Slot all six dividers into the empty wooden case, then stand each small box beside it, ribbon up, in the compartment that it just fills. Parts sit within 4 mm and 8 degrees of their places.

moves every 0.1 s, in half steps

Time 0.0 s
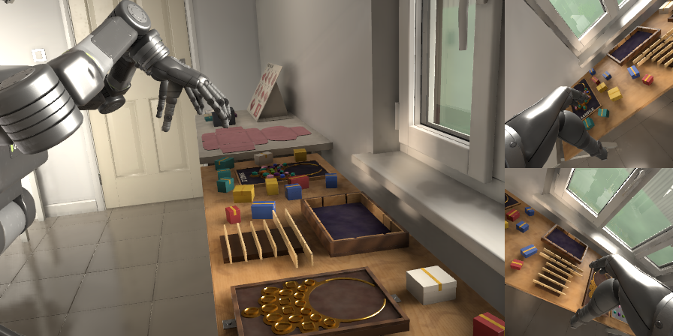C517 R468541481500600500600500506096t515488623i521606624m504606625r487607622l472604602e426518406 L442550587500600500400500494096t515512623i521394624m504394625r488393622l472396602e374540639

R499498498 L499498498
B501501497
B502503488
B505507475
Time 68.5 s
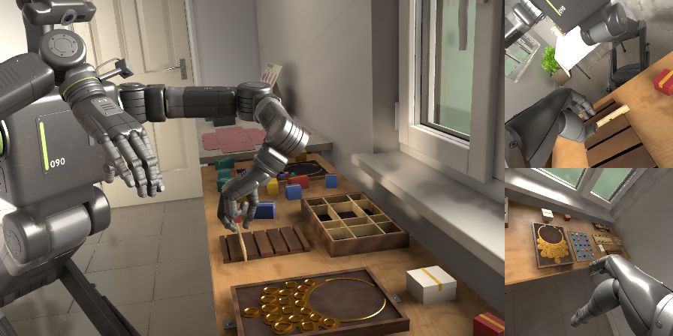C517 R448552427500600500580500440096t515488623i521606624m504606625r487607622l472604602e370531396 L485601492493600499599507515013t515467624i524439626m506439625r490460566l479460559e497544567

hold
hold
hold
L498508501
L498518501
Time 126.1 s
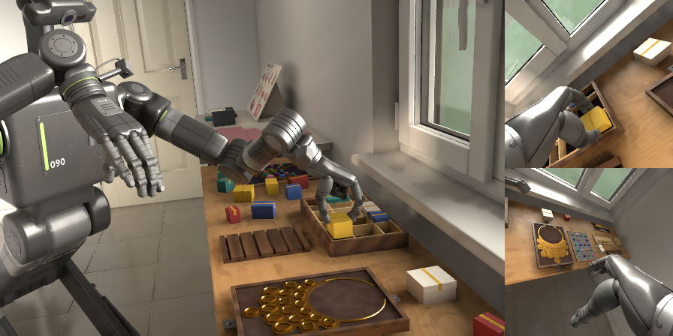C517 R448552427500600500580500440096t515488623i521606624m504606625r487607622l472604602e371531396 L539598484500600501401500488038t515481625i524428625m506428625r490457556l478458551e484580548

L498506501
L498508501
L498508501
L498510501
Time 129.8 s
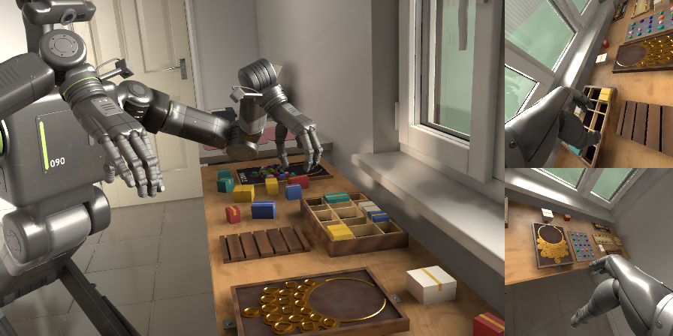C517 R448552427500600500580500440096t515488623i521606624m504606625r487607622l472604602e370531396 L519574509500600500420500560047t515484625i524422625m506422626r490460566l478461559e486574584

B500499507
B500498514
B500497522
B501496529
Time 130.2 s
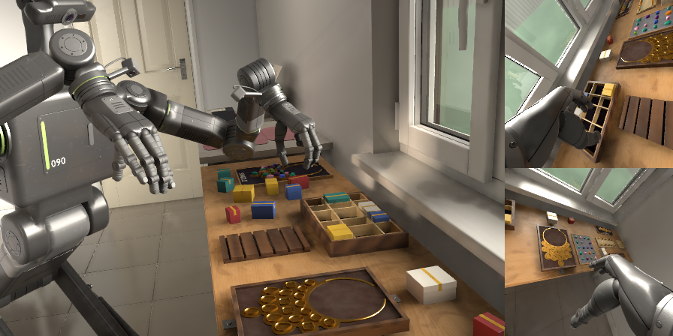C517 R452552431500600500583500444096t515488623i521606624m504606625r487607622l472604602e375531395 L519574516500600500417500556047t515484625i524422625m506422626r490460566l478461559e483574587

B501494536
B501493543
B501493551
B501493557
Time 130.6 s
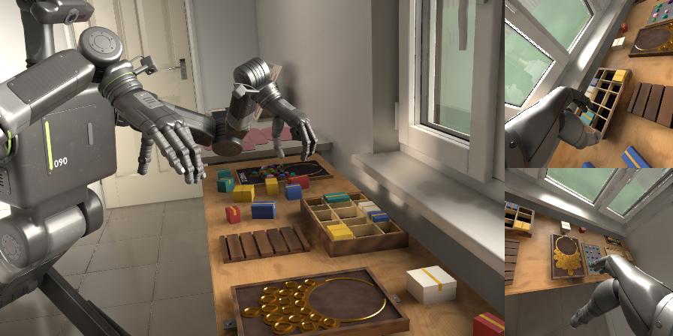C517 R463552440500600500589500455096t515488623i521606624m504606625r487607622l472604602e390531394 L518574533500600500410500545047t515484625i524422626m506422626r490460566l478461559e474574598

B501491562
B502490566
B502490571
B502490574
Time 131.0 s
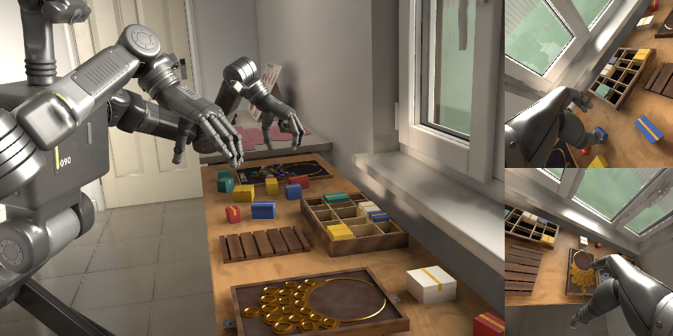C517 R477552456499600500597500474096t515488623i521606624m504606625r487607622l472604602e414531397 L512574559500600500403500526047t515484625i524422626m506422626r490460566l478461559e456574614

B502489578
B502489581
B502488584
B502488585
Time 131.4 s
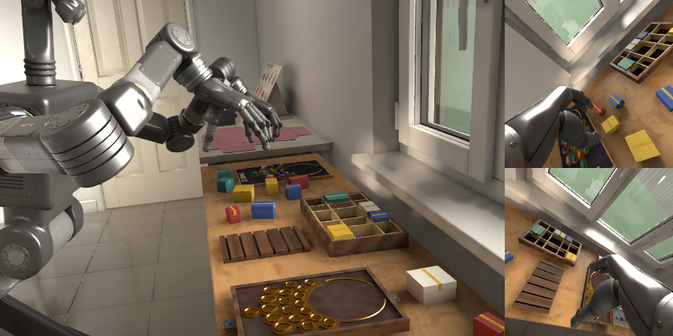C517 R489552480499600500600500498096t515488623i521606624m504606625r487607622l472604602e442531407 L498574588500600500400500501047t515484625i524422625m506422626r490460566l478461559e431574627

B502488585
B502488586
B502488586
B502488583
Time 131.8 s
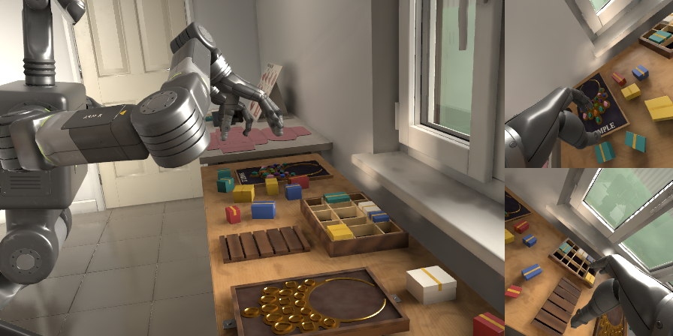C517 R495552506500600500597501523096t515488623i521606624m504606625r487607622l472604602e467531423 L477574613500600500403500476047t515484625i524422625m506422626r490460566l478461559e402574634

B502488582
B502489579
B502490574
B502490571
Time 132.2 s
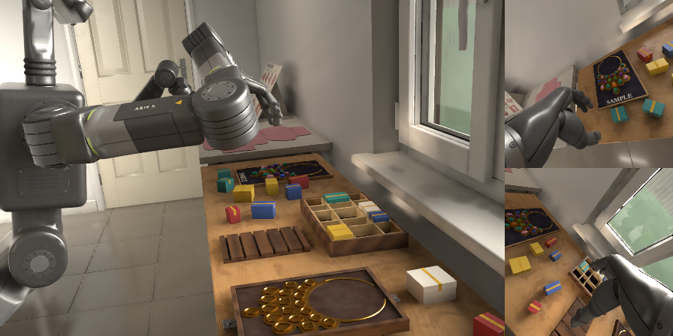C517 R495552528500600500590500543096t515488623i521606624m504606625r487607622l472604602e487531444 L455574629500600500410500457047t515484625i524422625m506422626r490460566l478461559e374574634

B502490568
B501491562
B501492556
B501493550
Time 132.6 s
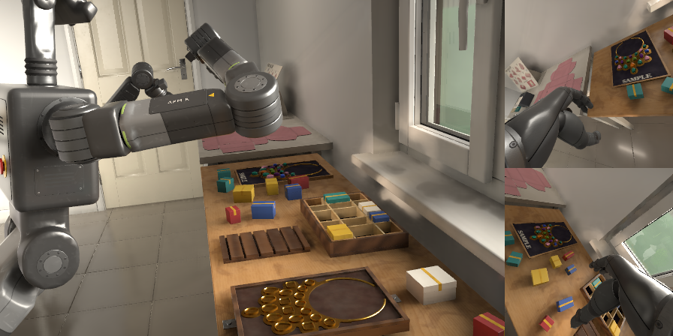C517 R491552548500600500581501559096t515488623i521606624m504606625r487607622l472604602e499531464 L433574639500600500419500441047t515484625i524422626m506422626r490460566l478461559e352574629

B501494545
B501495538
B501496530
B500496522
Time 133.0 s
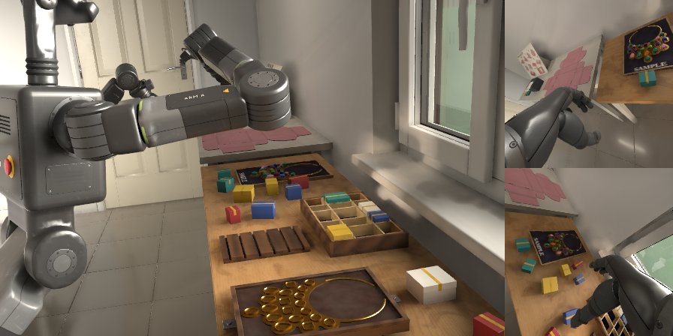C517 R486552560500600499573500569096t515488623i521606624m504606625r487607622l472604602e504531477 L417574644500600500427500431047t515484625i524422625m506422626r490460566l478461559e339574624

B500497516
B500499508
hold
hold
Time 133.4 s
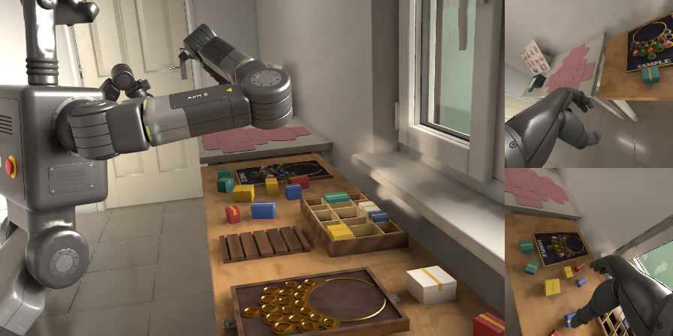C517 R485552562500600500571500570096t515488623i521606624m504606625r487607622l472604602e505531481 L414574645500600500429500430047t515484625i524422625m506422626r490460566l478461559e336574623

hold
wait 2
R496498498501500502500
R488500501502500506500
R479502505504500512500e500500503
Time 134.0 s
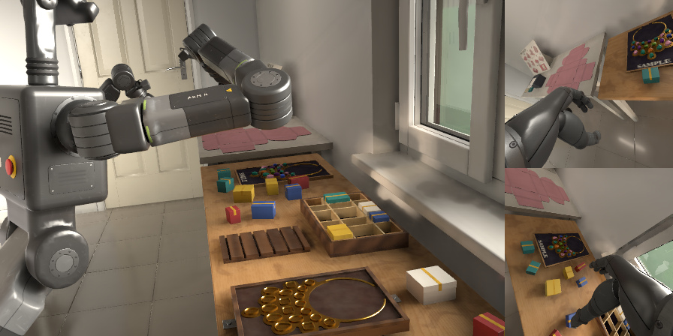C517 R485552562499600500571501570096t515488623i521606624m504606625r487607622l472604602e505532481 L414574645500600500429500430047t515484625i524422626m506422626r490460566l478461559e336574623

R469504508504500519500e500498503
R458504511507502527500e498496504
R445504513508504534500e500498503
R435500513508504541500e500498503
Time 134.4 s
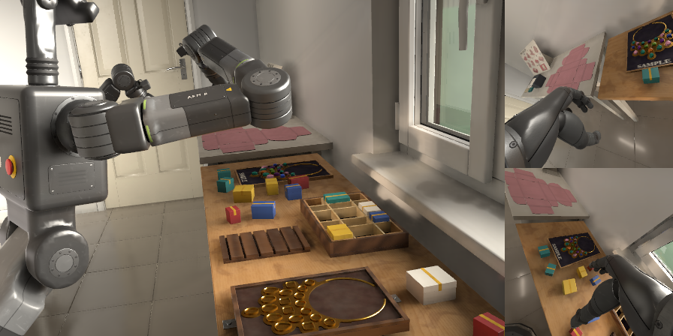C517 R475554565481598505571511569096t515488623i521606624m504606625r487607622l472604602e505531481 L414574645500600500429500430047t515484625i524422626m506422626r490460566l478461559e336574623

R425496513507506550500e500498503
R415492513506510558500e500498503
R408484511503514565500e500498503
R402474508499518573500e500496503
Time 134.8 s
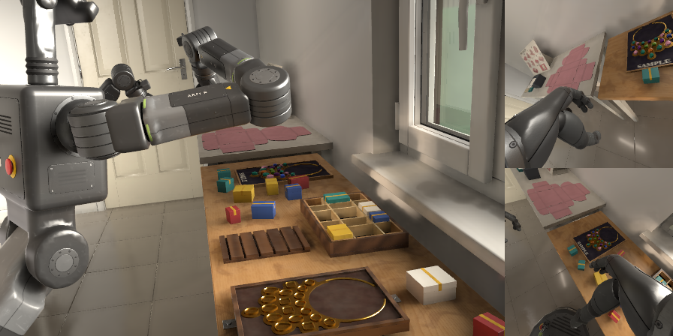C517 R457552569445583511567536566096t515488623i521606624m504606625r487607622l472604602e505530482 L414574645500600500429500430047t515484625i524422625m506422626r490460566l478461559e336574622

R400462507494520579500e501500502
R399448505487524587500e499498506
R404436504481528592500e499498506
R411424504473530595500e498494507
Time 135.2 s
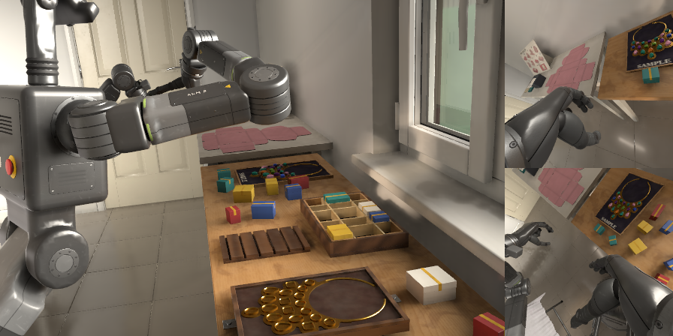C517 R435541571410540519544574551096t515488623i521606624m504606625r487607622l472604602e504529484 L414574645500600500429500430047t515484625i524422626m506422626r490460566l478461559e336574623

R422412506465532601500e500498503
R438404511456532602500e499498506
R455400516447534607500e499500506
R472400523437532609500e499498506
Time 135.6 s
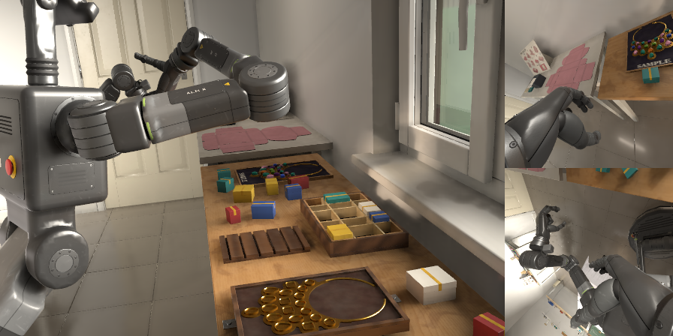C517 R422520574410481539488597520096t515488623i521606624m504606625r487607622l472604602e504528485 L414574645500600500429500430047t515484625i524422625m506422626r490460566l478461559e336574623

R489404528431530608500e499498506
R506412535427528609500e499502508
R520424540421526608500e499500506
R532440546417522609500e497498510
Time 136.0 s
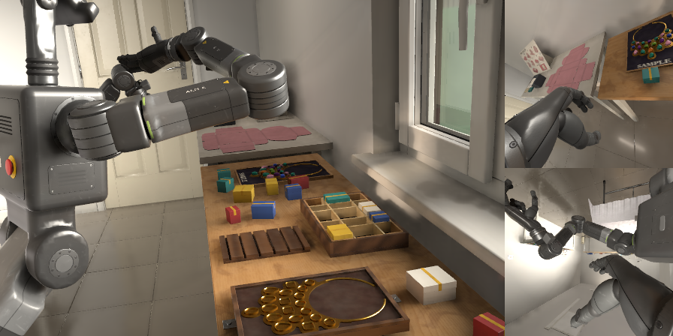C517 R423503582444454569429570489096t515488623i521606624m504606625r487607622l472604602e504527486 L414574645500600500429500430047t515484625i524422625m506422626r490460566l478461559e336574623

R539458549415518608500e499498506
R544476549414516606500
R547490547416516605500
R545506544416514602500
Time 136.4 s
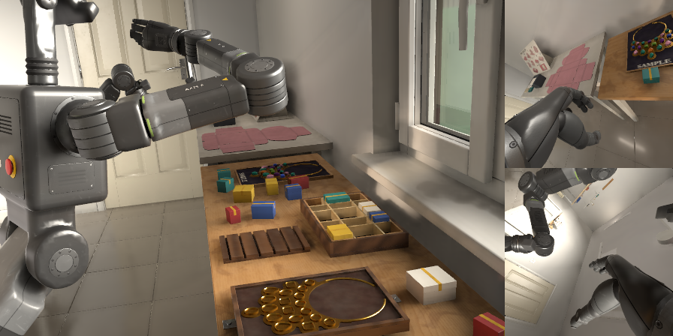C517 R434497595487485598403480484096t515488623i521606624m504606625r487607622l472604602e503526488 L414574645500600500429500430047t515484625i524422625m506422626r490460566l478461559e336574623

R541522539419514600500
R538532534422514596500
R532540526427514589500
R525542521430514584500
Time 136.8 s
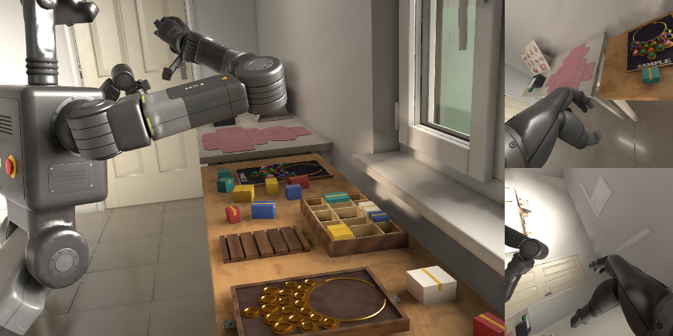C517 R442505603490534594439424521096t515488623i521606624m504606625r487607622l472604602e503525489 L414574645500600500429500430047t515484625i524422625m506422626r490460566l478461559e336574623

R520546513434514579500
R514548509438514574500
R510546503444514566500
R506544498450514557500e498496504
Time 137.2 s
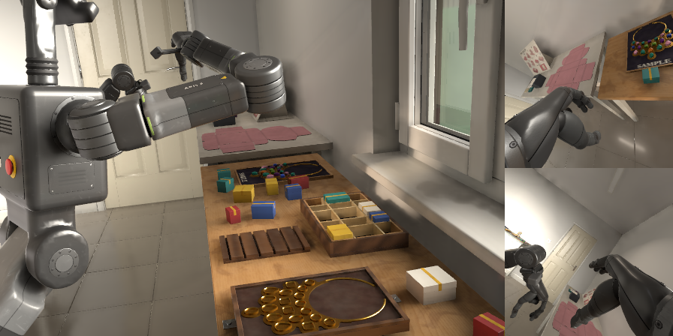C517 R444516605472561574486421560096t515488623i521606624m504606625r487607622l472604602e502526490 L414574645500600500429500430047t515484625i524422625m506422626r490460566l478461559e336574623

R504540495455514551500e498492501
R500532493461512541500
R498528491466510535500
R498522491473508527500
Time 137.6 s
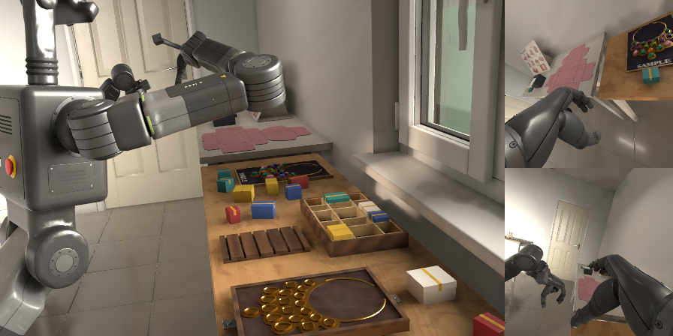C517 R444524603456569557515443581096t515488623i521606624m504606625r487607622l472604602e502524491 L414574645500600500429500430047t515484625i524422626m506422626r490460566l478461559e336574623

R500516493480506520500
R498510494487504512500
R499504496493502508500
hold
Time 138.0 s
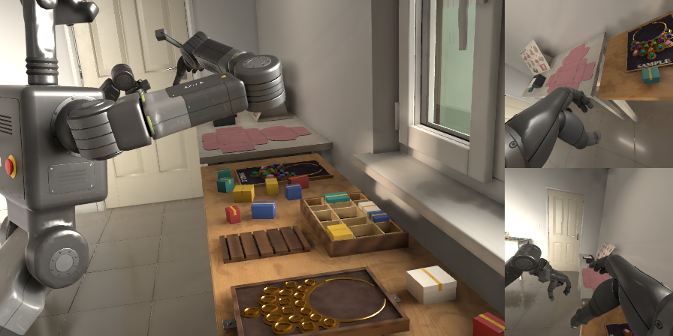C517 R444527602450570551523454586096t515488623i521606624m504606625r487607622l472604602e502525491 L414574645500600500429500430047t515484625i524422625m506422626r490460566l478461559e336574623

hold
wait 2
R499496496
R500494493
hold
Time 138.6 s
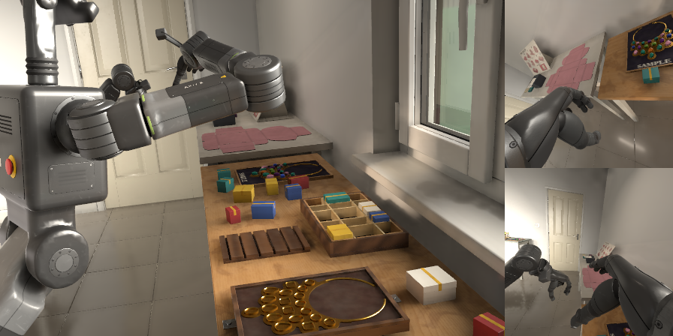C517 R444527602450570551524454586096t515488623i521606624m504606625r487607622l472604602e502525491 L414574645500600500429500430047t515484625i524422625m506422626r490460566l478461559e336574623

hold
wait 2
Ri501500500r500495501
Rm501500500r500472499l501485506
Ri502500500m502500500r501440477l505454502
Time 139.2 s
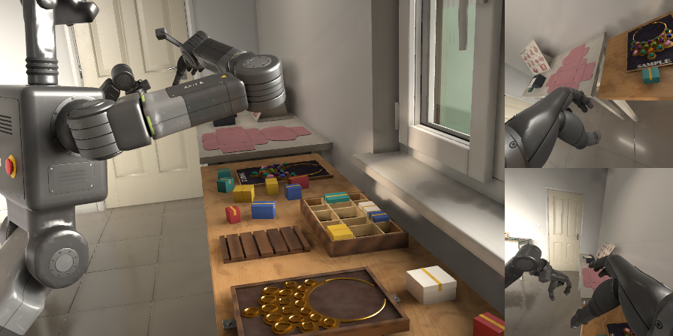C517 R444527602450570551523454586096t515488623i522606624m504606625r487588622l472595606e502525491 L414574645500600500429500430047t515484625i524422626m506422626r490460566l478461559e336574623

Rr502441452l507437478
Rr505466447l506453454
Rr503492468l504481457
Rr500500492l500500479
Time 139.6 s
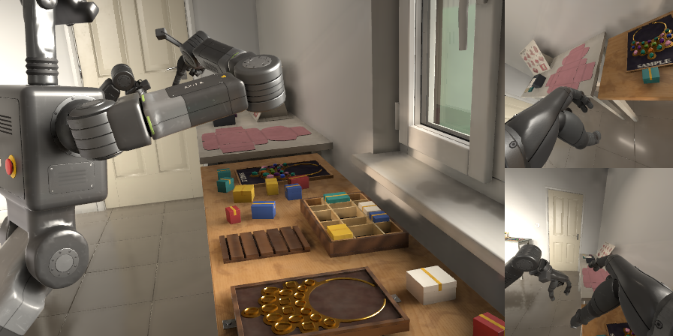C517 R444527602450570551523454586096t515488623i523606624m506606625r491540568l478538563e502525491 L414574645500600500429500430047t515484625i524422625m506422626r490460566l478461559e336574623

Rr500500498l501500496
R503506498498502497500t500504501i501493501m500496500r499500498l501500497
R510526497492506493500t500510501i501487501m500490500e499492498
R519554496483512488500t500511501i500486501m500488500l500501498
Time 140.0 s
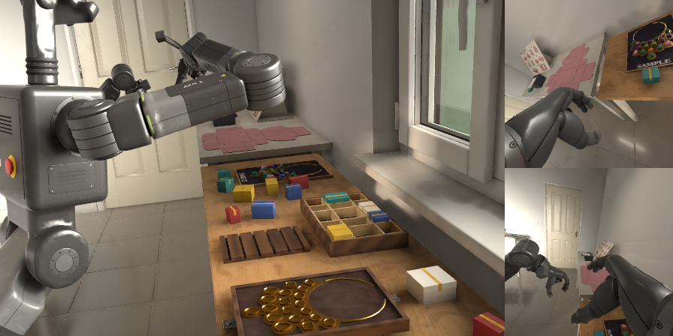C517 R445531602454573550524456587088t515495624i524595626m506600625r490540567l479539560e502524491 L414574645500600500429500430047t515484625i524422625m506422626r490460566l478461559e336574623

R532586493473518480500t500513500i500488500m500488500
R542610493467522475500t500512500i500489500m500488500
R548624494461526471500t500513500i500490500m500488500e494498522
R549628496460528473500t500506500i500496500m500490500e487496537
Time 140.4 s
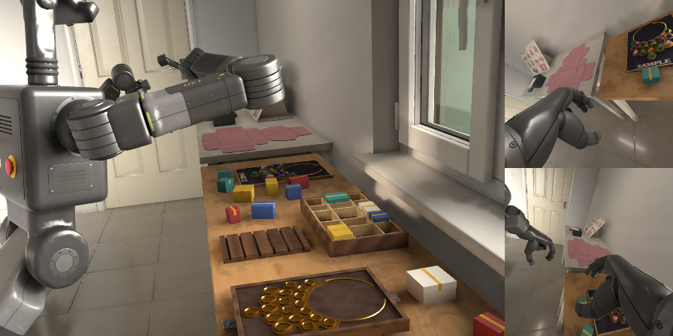C517 R455554601475590536533473591059t515510624i524582626m506584625r490540566l479539560e501524493 L414574645500600500429500430047t515484625i524422625m506422626r490460566l478461559e336574623

R550626497458526474500t500505500i500497500m501495500e485498544
R548628497459526475500t500501500m501500500e481508554
R545626497461524477500t500506500i500496500m500499500r500501498l500500498e478518558
R539622496466522481500t500502500i500499500m500498500r500501500l501500500e479526555
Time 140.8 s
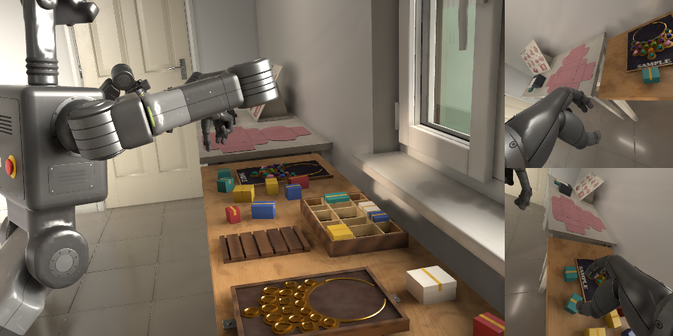C517 R465581599495599511546493588052t515514624i524579626m506581625r490540565l479539559e498526503 L414574645500600500429500430047t515484625i524422625m506422626r490460566l478461559e336574623

R529604499475516486500t500503500i500498500m500497500r500500499e482530546
R518584497484510492500t500499500i500501500m500499500r500500501l500500501
R509558496492504496500
R505536496496502498500
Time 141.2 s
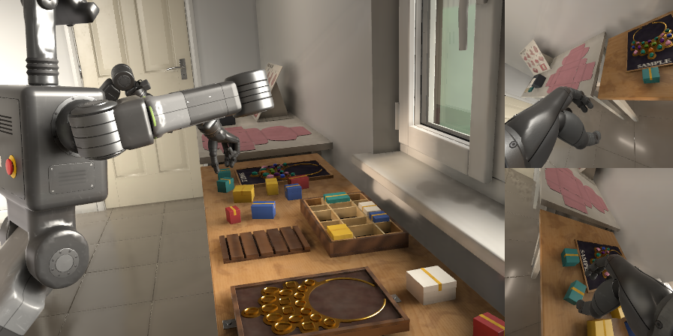C517 R469598599500600500551500586051t515514624i524579626m506580625r490540566l478539560e496532510 L414574645500600500429500430047t515484625i524422625m506422626r490460566l478461559e336574623

R502520499
R499510498
hold
hold
hold
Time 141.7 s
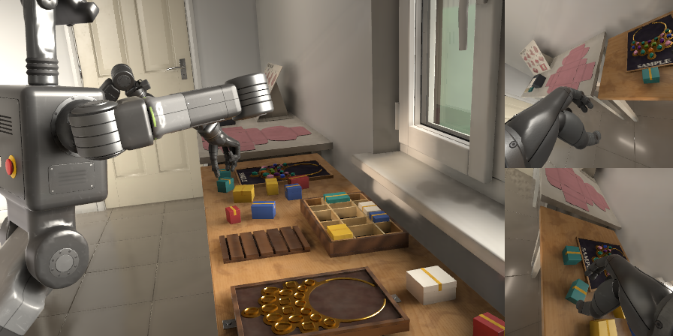C517 R469600599500600500552500586051t515514624i524580626m506580625r490540566l478539560e495534510 L414574645500600500429500430047t515484625i524422626m506422626r490460566l478461559e336574623

R500508497
R500518497
R500526497
R500528497t500503500i500497500m500497500
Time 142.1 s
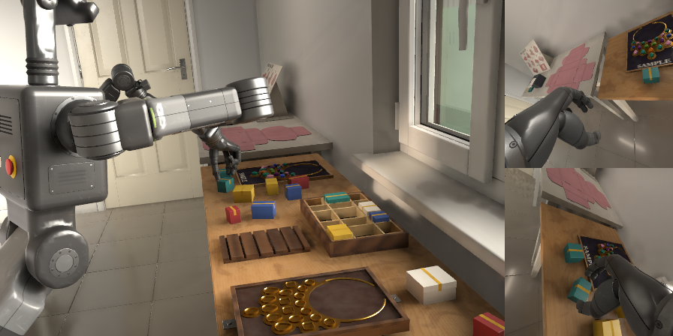C517 R469604599500600500552500586051t515514624i524580626m506580625r490540566l478539560e495536511 L414574645500600500429500430047t515484625i524422625m506422626r490460566l478461559e336574623

R500524497t500505500i500495500m500495500
R499516496i500495500m500495500e498504504
R499506498t500504500i500494500m500495500
Rt500501500i500499500m500499500
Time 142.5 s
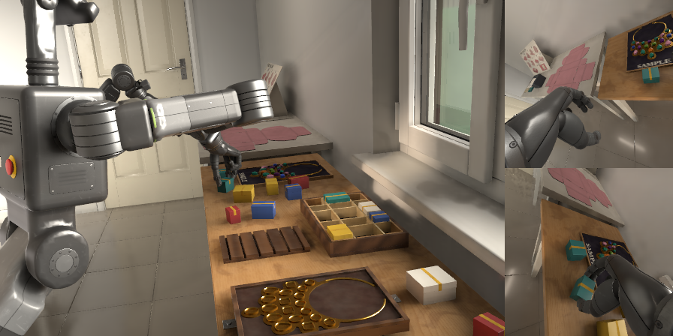C517 R469607599500600500552500586043t515517625i524575626m506575626r490540566l478539560e495537511 L414574645500600500429500430047t515484625i524422626m506422626r490460566l478461559e336574623

Rt500506499i500497499m500498499r500500498l501500499
Rt501509499i499497499m500497499r500500497l501500497
hold
R500488497t501509499i499495499m500496499r500500497l501500497
R500470497r500500497l501500497
R510440493500498500500
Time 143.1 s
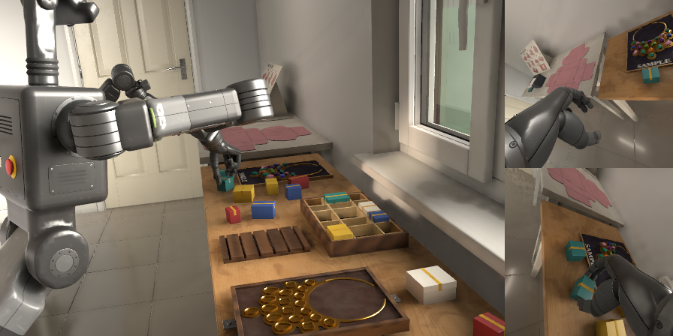C517 R469605599500600500552500586042t515518624i523575625m506575625r490540562l479539556e495536511 L414574645500600500429500430047t515484625i524422625m506422626r490460566l478461559e336574623

R522414483500494500500r500500497l500500498
R553418463500488500500e526454438
R584452442500482500500i500496500r500501497l500500498e536470408
R610484426500478500500e539494389
